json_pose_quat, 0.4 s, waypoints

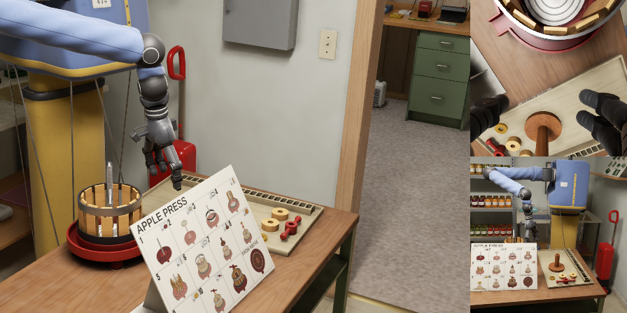R 691 -285 195, 3 16 -99, -95 30 2, 90, tips 0 -63 177, 15 49 178, -15 49 178. Camera 1908 -1496 948, -58 72 -37, 77 64 5
{"arm": {"position": [0.691, -0.285, 0.195], "rotation": [0.061, -0.588, 0.805, 0.054], "gripper": 0.090, "thumb": [0.000, -0.063, 0.177], "index": [0.015, 0.049, 0.178], "middle": [-0.015, 0.049, 0.178]}}

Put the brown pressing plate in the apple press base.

{"arm": {"position": [0.713, -0.224, 0.185], "rotation": [0.040, -0.634, 0.772, 0.036], "gripper": 0.059, "thumb": [0.000, -0.047, 0.177], "index": [0.015, 0.032, 0.178], "middle": [-0.015, 0.036, 0.178]}}
